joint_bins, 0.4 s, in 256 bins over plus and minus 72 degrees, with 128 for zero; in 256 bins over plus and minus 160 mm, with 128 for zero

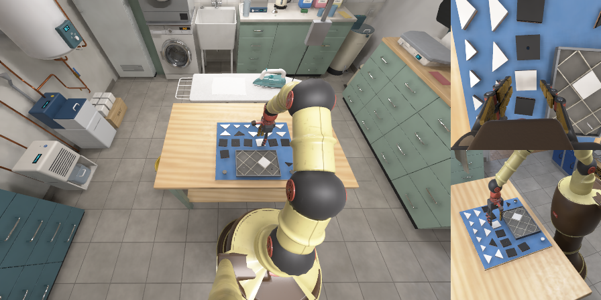R joints 5 30 33 80 0 37 80, 650 -54 943, 1 -1 -100, -99 -10 0, 67. Torso joints 330. Base. Camera 47 191 1806, 51 0 -86, 0 -100 0

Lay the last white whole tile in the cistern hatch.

128 131 129 127 129 126 128 130 128 128 128 128
